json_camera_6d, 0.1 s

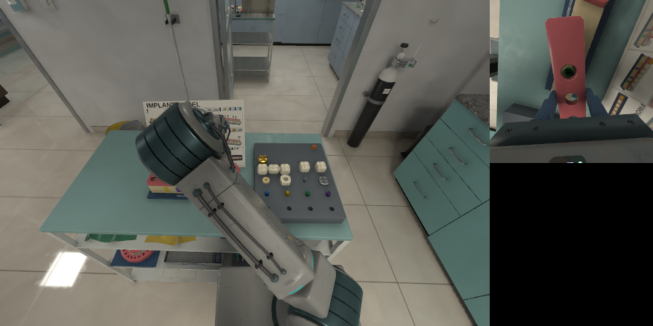R -95 35 808, 1 67 74, -36 -69 63, 50. Base. Camera 736, 0 -66 -75
{"arm": {"position": [-0.095, 0.035, 0.808], "rotation": [-0.932, 0.272, -0.239, -0.362, -0.690, 0.627], "gripper": 0.050}, "base": [0.000, 0.000, 0.000]}

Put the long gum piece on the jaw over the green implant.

{"arm": {"position": [-0.124, 0.049, 0.805], "rotation": [-0.999, 0.025, -0.020, -0.032, -0.740, 0.672], "gripper": 0.040}, "base": [0.000, 0.000, 0.000]}
